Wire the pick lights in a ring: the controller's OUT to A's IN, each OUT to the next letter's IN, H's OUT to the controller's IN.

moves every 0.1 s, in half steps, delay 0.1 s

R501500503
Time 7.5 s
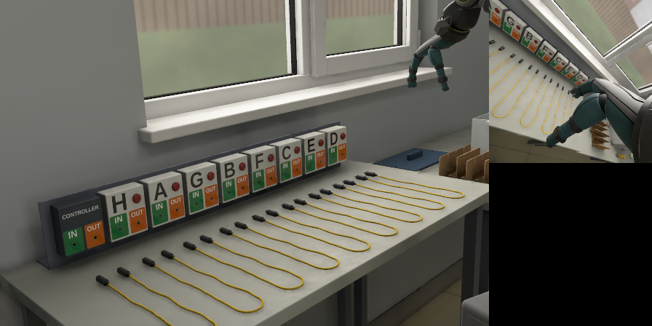C515 R597541548500600500456500590081t513490603i518589604m503590605e648525464

B501502501
B503509504
R499500502 B506518508
B509528512
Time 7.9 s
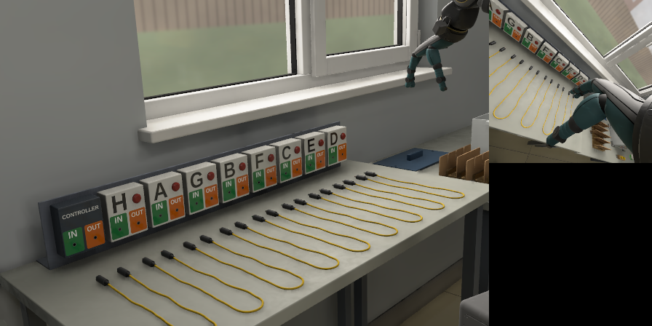C515 R595541548500600500455500589081t513490603i518589604m503590605e647525464

B512536515
B515544518
B517551522
B519558525
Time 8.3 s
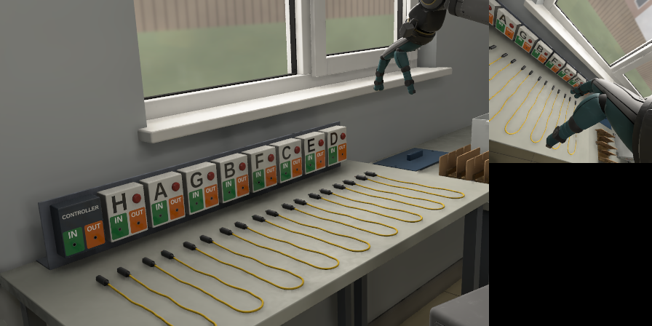C515 R574541543500600500451500587081t513490603i518589604m503590605e632525462

B520563527
B521566528
B522569529
B522570530
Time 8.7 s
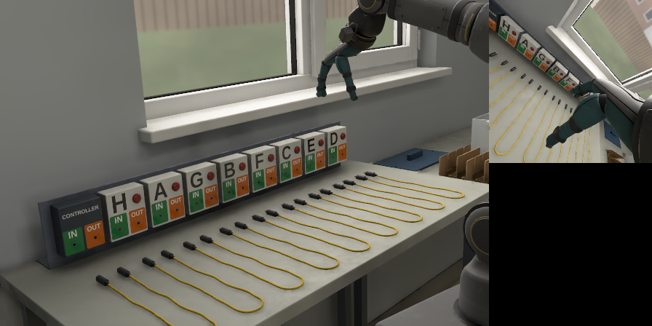C515 R541541532500600500445500583081t513490603i518589604m503590605e606525456

B522570530
B522569529
B521567528
B520563527
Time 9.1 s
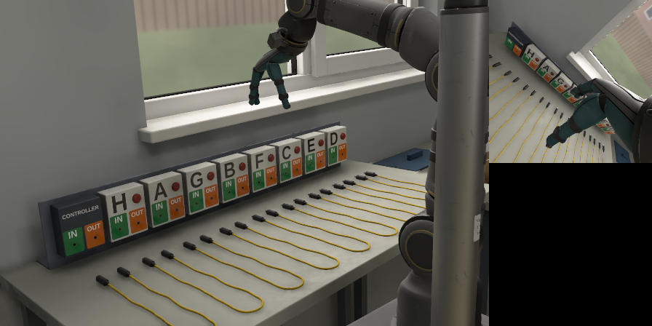C515 R505541518500600500438500578081t513490603i518589604m503590605e577525448

B518557525
B517550522
B515543519
B512536515
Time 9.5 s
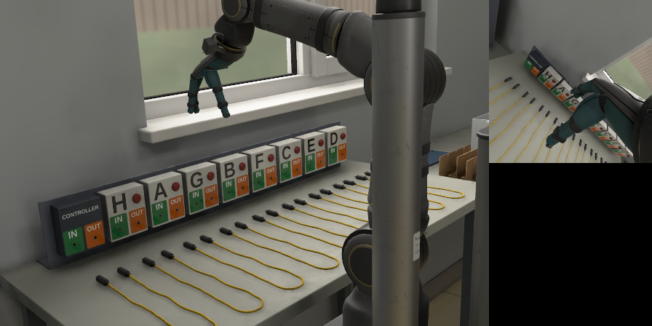C515 R475541503500600500432500573081t513490603i518589604m503590605e549525437

B509528511
B506518508
B503508504
hold
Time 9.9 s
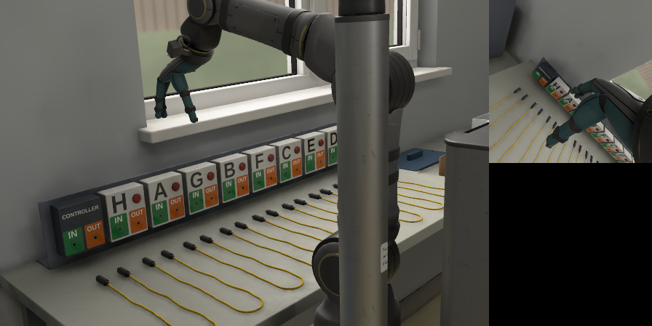C515 R465541497500600500430500572081t513490603i518589604m503590605e540525433

hold
hold
hold
hold
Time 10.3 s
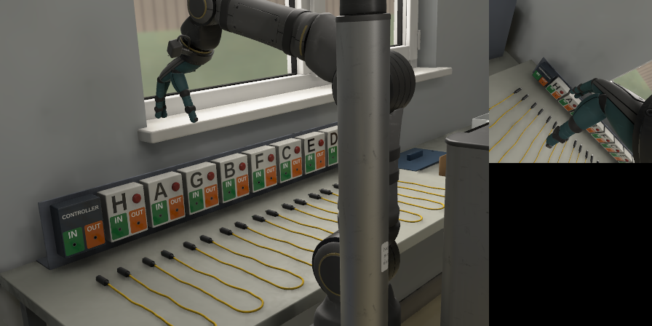C515 R466541497500600500430500572081t513490603i518589604m503590605e541525433

hold
E495502
E475507
E447515
E425521
E423521
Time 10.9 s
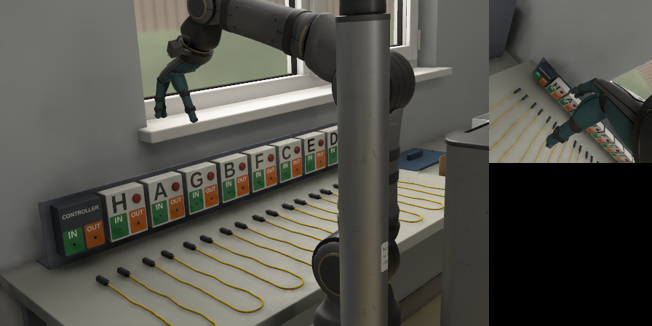C515 R466541497500600500430500572081t513490603i518589604m503590605e541525433

E444515
hold
hold
hold
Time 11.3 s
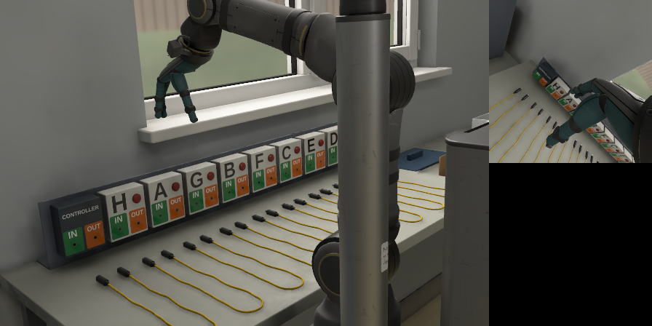C515 R466541497500600500430500572081t513490603i518589604m503590605e541525433

hold
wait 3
Ri499500500m500496500
Ri498500500m500476497
Ri496500500m501455480
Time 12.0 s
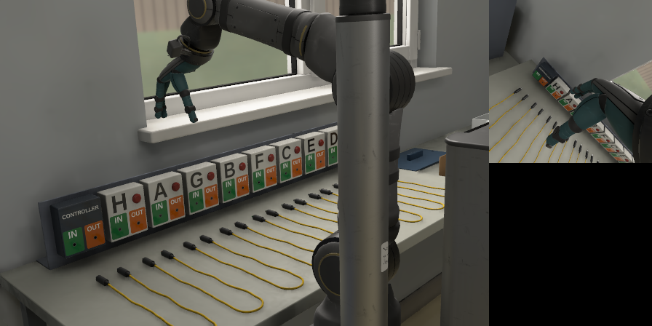C515 R466541497500600500430500572081t513490603i517589604m503588605e541525433

Ri496500500m501454466
Rm501470461
Rm500488475
hold
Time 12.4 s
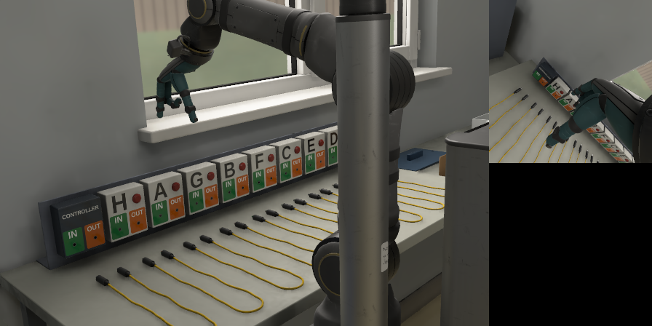C515 R466541497500600500430500572061t513490603i513588604m504538570e541525433

Rm501499496
Rt500502501i500498501
R501502503t500507501i500493499
R500504504t500510498i499488494
Rt500512494i500487490
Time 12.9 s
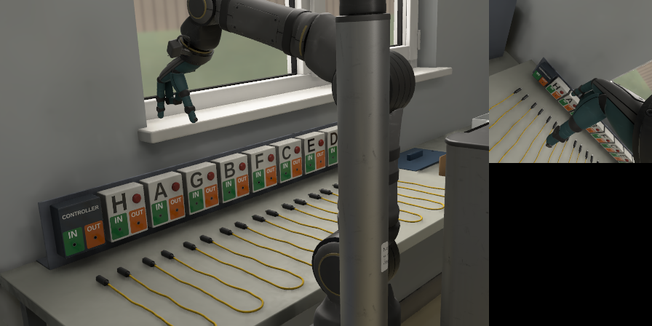C515 R466541497500600500430500572057t513491604i513585605m505536563e541525433

Ri500489487
R501502503i501490491
Rt497499492i501490495
Ri501490499
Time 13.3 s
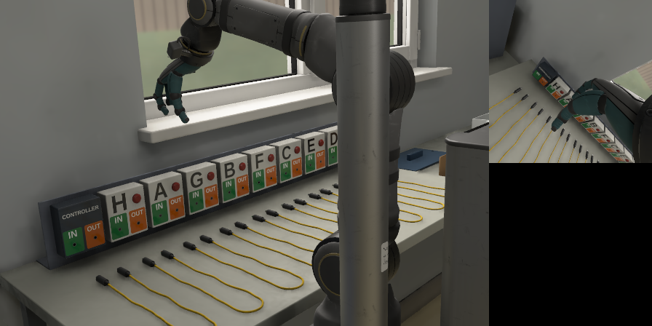C515 R466542498500600500430500572031t513508607i513567592m506536563e541525433

Rt499499487
Rt499505491i500495500
Rt500510495i500496500
Rt501511497
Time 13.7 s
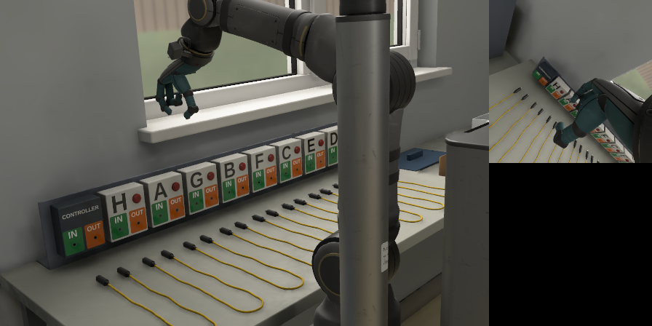C515 R466542498500600500430500572027t513508593i514559591m506536563e541525433

R500498504t501510499
Rt500503500i500498500
Rt500506498i501491496m500500498
R499500502t500499500i500499500m499500500
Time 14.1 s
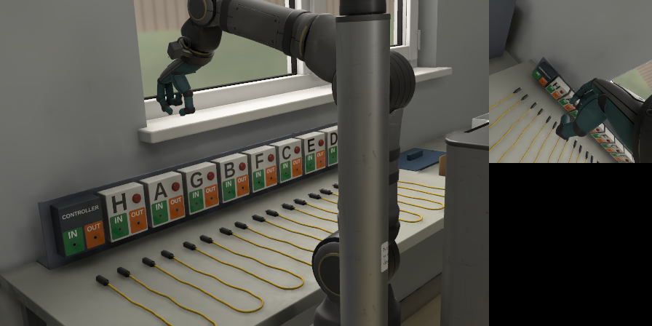C515 R466542498500600500430500572014t513519591i514556591m506536563e541525433

Rt501503500i500502501
Rt501505499i500499500m500501500
Rt501500501i500502501m500501500
R501502503t500501500
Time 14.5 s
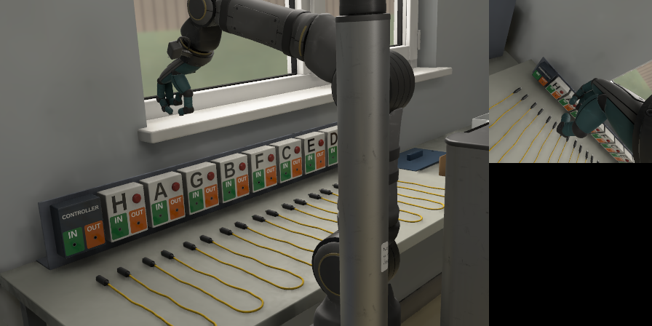C515 R466542498500600500430500572011t514522590i515554591m505536562e541525433

R499508506497506501500m500500501
R496520514492514502500
R494536525486526503500
R489558536482540503500e485498521
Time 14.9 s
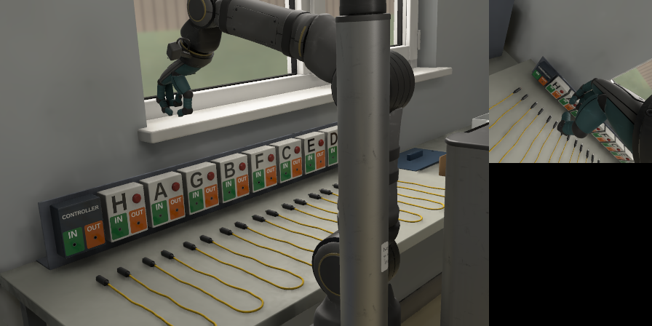C515 R466543498500600499432500573010t514523590i515555592m505537563e540525433

R487578546478554505500e480498528
R484598552476568504500e474498533
R484614556478580505500e467500534
R487628558480588506500
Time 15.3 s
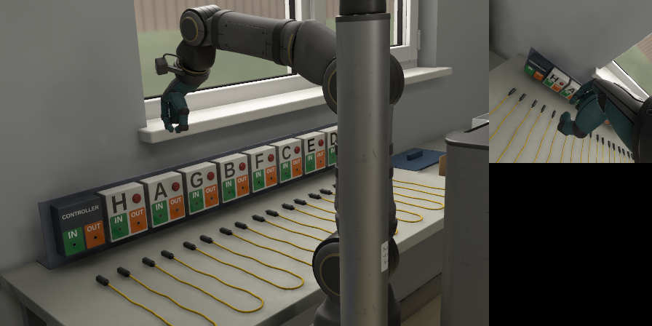C515 R463555505495599487456509589010t514523590i515555592m505537563e536524438

R489638559487596506500
R496644559493598507500
R502644553500600507500
R509638550509598508500e439510518
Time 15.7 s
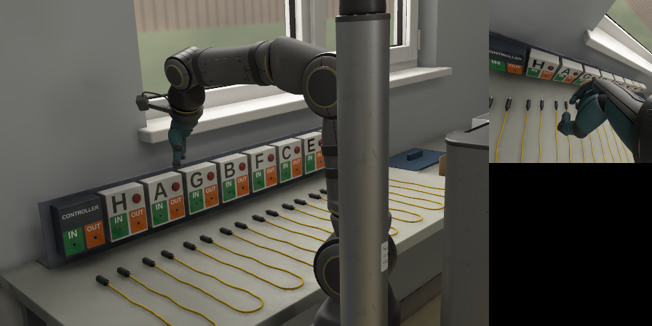C515 R462573512486598484497516599010t514523590i515555592m505537563e530525442

R516626546517594511500e435512509
R519610541525586513500e436514500
R524594536531578515500e440514493
R528576531533568516500e445514489
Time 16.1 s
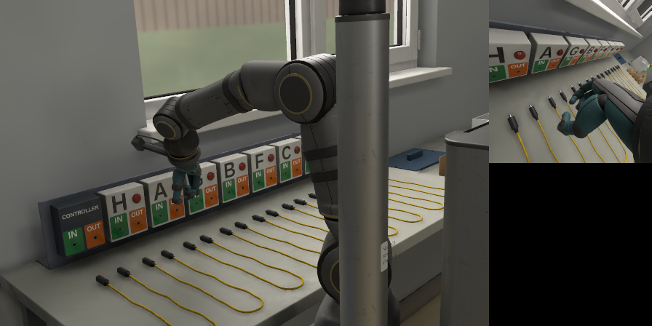C515 R463593520477597498544512589010t514523590i515555592m505537563e521526445

R528562527533558516500
R524546522531548515500
R522534518528538513500
R516522512521528511500
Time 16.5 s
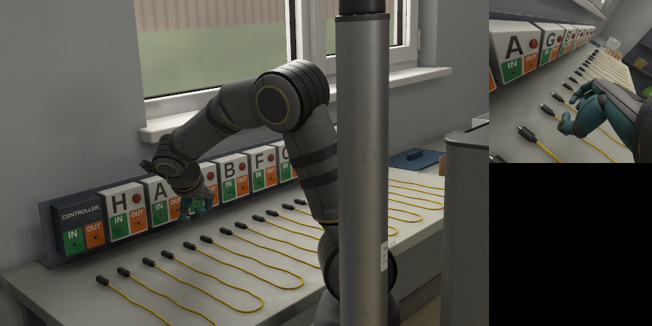C515 R467604525473594523570503571010t514523590i515555592m505537563e513528443

R511514509514518508500
R507506504508510505500
R504502505
hold
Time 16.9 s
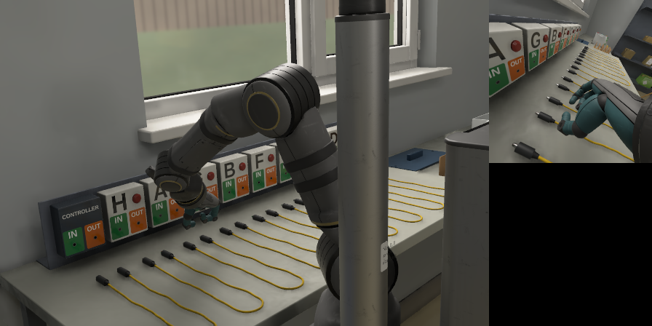C515 R469607527472589535578500562010t514523590i515555592m505537563e510529442

hold
hold
R495524504
R490550508
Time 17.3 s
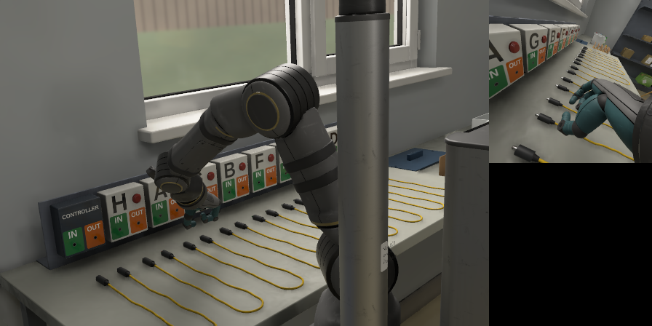C515 R469607527472589536579500562010t514523590i515555592m505537563e510529442

R485576512
R483586515
R487580513
R491564511
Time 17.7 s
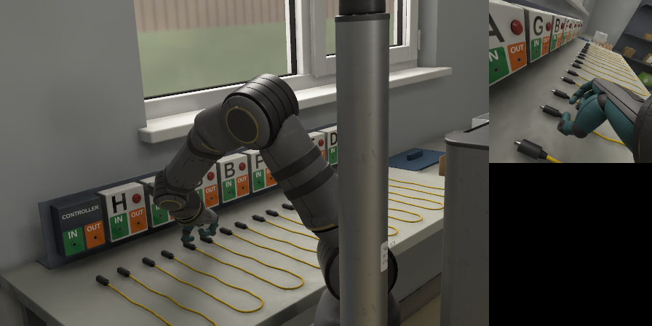C515 R467617529472589536579500562010t514523590i515555592m505537563e503533443

R496540507
hold
hold
R500508500i499501500
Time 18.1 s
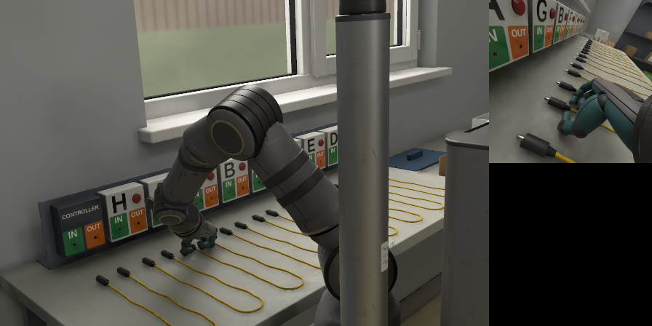C515 R466623530472589536579500562010t514523590i515555591m505537563e497537444

hold
Rt500499501
Rt500502501i500498501
R501502503t500504501i500496501
R501498503
Ri500496501
Rt499502500i500496500
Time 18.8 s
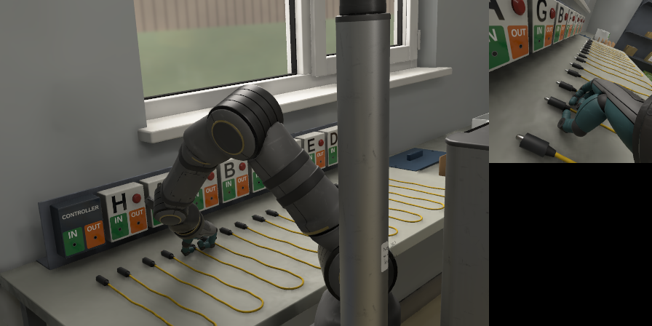C515 R466623530472589536579500562005t515527590i515552591m505537563e497537444

Ri501495500
Rt500497500i501495500
Ri501495500
Ri501495500
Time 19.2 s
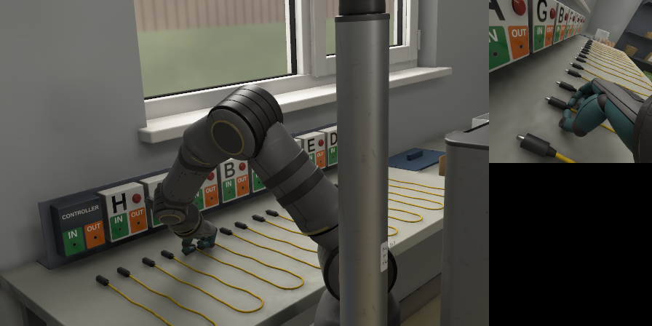C515 R466623530472589536579500562002t515527590i516547592m505537563e497537444

Rt500499500i500499500
Rt500505499i500497498m500500498
R500496500t501510496i501494495m500500497
R500480500t501512495i502491494
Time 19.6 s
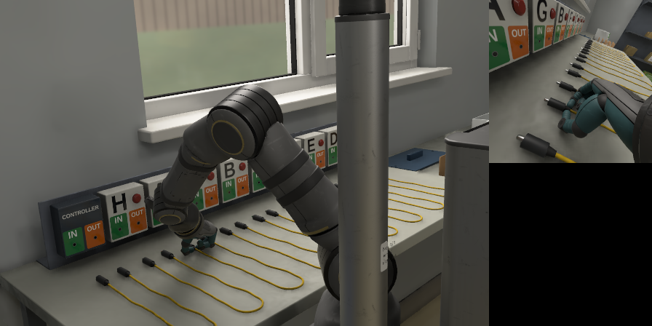C515 R466623530472589536579500562001t515527590i516544591m505537562e497537444

R500458500t501511495m500500497
R495424497498502499500t501510496m500500497
R485400490i502491496
R456400472497502498500m500500497
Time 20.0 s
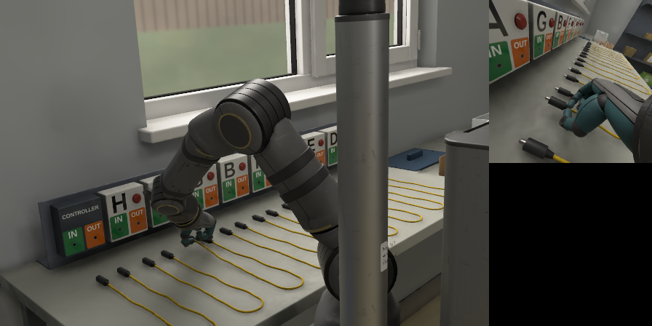C515 R465614529472589536579500561000t515529590i516543591m505537558e502533443

R426418452497502498500i502491495
R401448436497502498500t501511495i502490494m500500497
R385474423497504498500
R378496424
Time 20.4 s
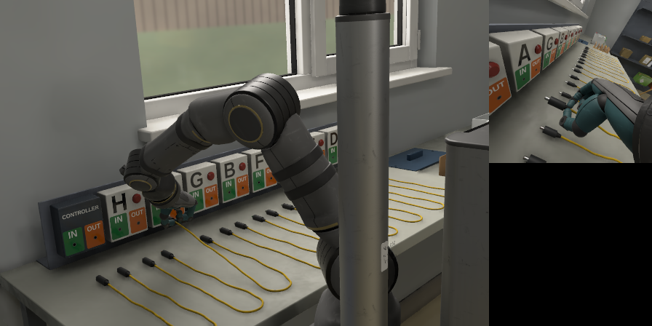C515 R455604523473590535580500561000t515529590i516543591m505537555e503533442

R372510429m500501498
R374530449498502499500
R379542474497502498500
R400544498
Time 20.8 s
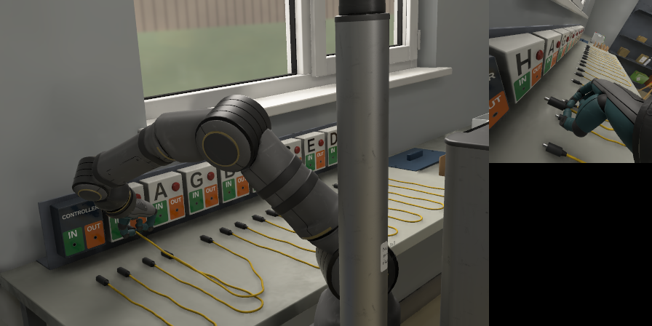C515 R436606512475590535581500559000t515529590i516543591m505538553e493539439

R422534515
R452520517
R475510513499500502500
hold
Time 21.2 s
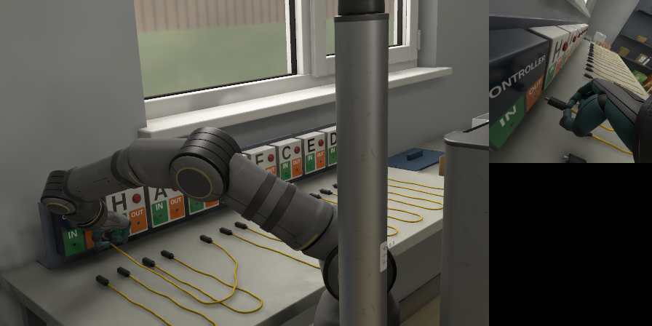C515 R424611514476591534581500559000t515529590i516543591m505538553e482551443

R498500503
hold
hold
R497496505
R495496508
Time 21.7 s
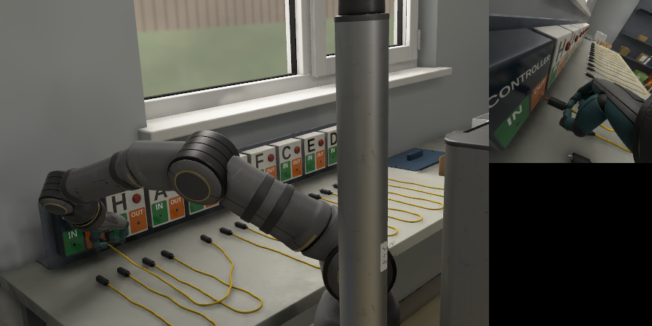C515 R423611514476591533581500559000t515529590i516543591m505538553e482553444

R491496511
R491498511
R493500512
R492500514
